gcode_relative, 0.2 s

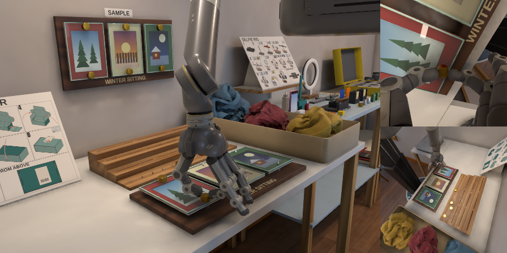R 349 48 46, -6 0 -100, -100 -4 6, 17, tips 0 -22 157, 30 94 176, 0 18 159, -30 103 173. Camera 16 666 401, 50 -83 -25, -86 -51 -3

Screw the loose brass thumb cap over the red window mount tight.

G91 G1 X0.0 Y0.0 Z0.0 A0.0 B0.0 C0.0 S2.4
